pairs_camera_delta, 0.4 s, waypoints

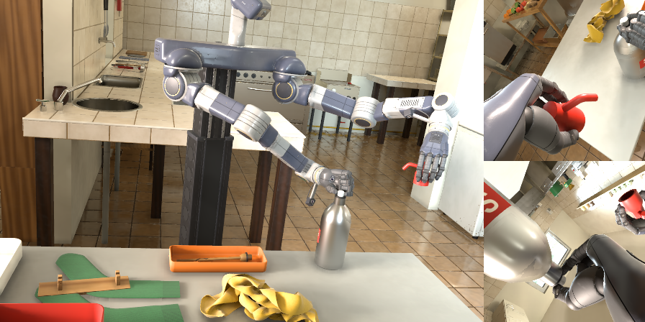R 298 95 1399, -18 15 -97, 97 16 -15, 8, tips 14 30 124, 16 60 126, 7 45 63, -10 43 56, -22 42 51. L 552 46 1432, -11 95 30, 45 -22 87, 37, tips 15 -19 124, 21 -71 125, 4 -71 125, -12 -64 121, -28 -66 110. Base. Camera 703, 11 -95 -29

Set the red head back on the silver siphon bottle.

R: position x=+8 y=-37 z=+15 rotation rx=+1.0 ry=+1.8 rz=-0.9 grip=+26 thumb thumb_x=+1 thumb_y=-19 thumb_z=+0 index index_x=+0 index_y=+21 index_z=-1 middle middle_x=+0 middle_y=+0 middle_z=+5 ring ring_x=+1 ring_y=-3 ring_z=+5 little little_x=+1 little_y=-3 little_z=+4 | L: position x=+0 y=+0 z=+0 grip=-15 thumb thumb_x=+3 thumb_y=-29 thumb_z=-8 index index_x=-1 index_y=+18 index_z=-5 middle middle_x=+1 middle_y=+12 middle_z=-4 ring ring_x=+0 ring_y=+0 ring_z=+0 little little_x=+0 little_y=+0 little_z=+0 | base forward=+0 left=+0 turn_left=+0.0
